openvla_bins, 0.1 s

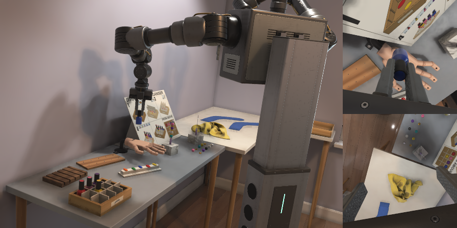R 306 -293 1927, -11 97 22, -99 -8 -12, 110. L -160 -6 1813, -10 97 23, 99 10 3, 17. Base. Camera 628, 10 -97 -23

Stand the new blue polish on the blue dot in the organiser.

128 128 128 128 128 128 255 116 129 113 129 119 126 0 128 128 128
